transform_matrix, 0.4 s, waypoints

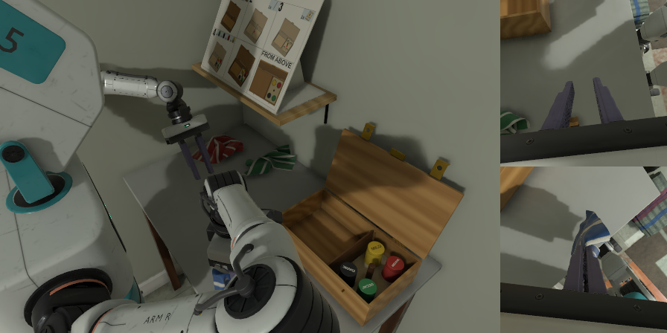R 326 -169 170, 0 0 -100, -79 -62 0, 3. L 439 190 160, 0 -50 -87, -100 -1 0, 35. Base. Camera 143 -538 818, 41 65 -64, 82 -58 -5
right matrix: 0.619 -0.786 0.002 0.326 -0.786 -0.619 0.003 -0.169 -0.001 -0.003 -1.000 0.170; gripper: 0.003
left matrix: 0.007 -1.000 0.001 0.439 -0.867 -0.007 -0.499 0.190 0.499 0.003 -0.867 0.160; gripper: 0.035
base: 0.000 0.000 0.000

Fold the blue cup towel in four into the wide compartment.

right matrix: 0.449 -0.894 -0.005 0.327 -0.894 -0.449 0.003 -0.164 -0.005 0.003 -1.000 0.143; gripper: 0.000
